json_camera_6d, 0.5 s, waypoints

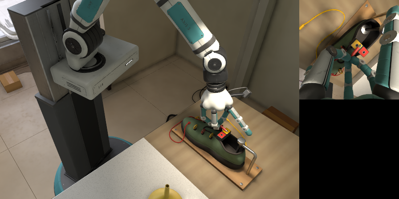R 240 91 923, 16 85 50, -84 39 -38, 0, tips 0 -7 135, 107 -35 135, 6 6 137, -6 3 137, -103 -33 137. Base. Camera 825, 0 -73 -69
{"arm": {"position": [0.240, 0.091, 0.923], "rotation": [0.513, 0.362, -0.778, -0.843, 0.385, -0.376], "gripper": 0.000, "thumb": [0.000, -0.007, 0.135], "index": [0.107, -0.035, 0.135], "middle": [0.006, 0.006, 0.137], "ring": [-0.006, 0.003, 0.137], "little": [-0.103, -0.033, 0.137]}, "base": [0.000, 0.000, 0.000]}

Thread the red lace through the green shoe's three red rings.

{"arm": {"position": [0.225, 0.080, 0.927], "rotation": [0.420, 0.396, -0.817, -0.900, 0.299, -0.317], "gripper": 0.000, "thumb": [0.000, -0.002, 0.132], "index": [0.106, -0.034, 0.136], "middle": [0.001, 0.001, 0.133], "ring": [0.000, 0.000, 0.133], "little": [-0.102, -0.033, 0.138]}, "base": [0.000, 0.000, 0.000]}
